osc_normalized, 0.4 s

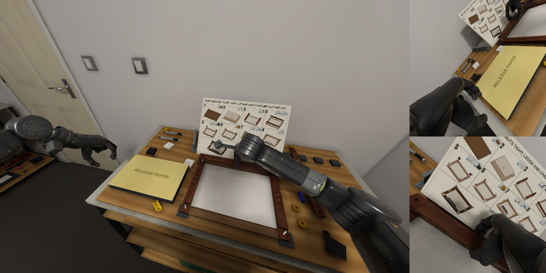R 578 -149 63, 6 0 -100, 97 -23 6, 26, tips 15 26 125, 23 67 125, 7 67 126, -10 43 56, -22 42 51. L 522 398 135, 0 0 -100, -79 61 0, 40, tips 15 -19 124, 24 -74 126, 7 -74 126, -10 -40 66, -21 -39 60. Base. Head 0 30. Camera 136 2 530, 81 0 -59, 0 -100 0

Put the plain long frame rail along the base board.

[0.003, -0.002, -0.034, -0.003, 0.025, -0.014, 0.78, 0.000, 0.030, -0.007, -0.003, -0.012, -0.006, 0.000, 0.000, 0.000, 0.000, 0.000, 0.000, 0.000, 0.000, 0.000, 0.000, 0.000, 0.000, 0.000, 0.000, 0.000, 0.17, 0.000, 0.000, 0.000, 0.000, 0.000, 0.000, 0.000, 0.000, 0.000, 0.000, 0.000, 0.000, 0.000, 0.000, 0.000, 0.000, 0.000, 0.000, 0.000, 0.000]
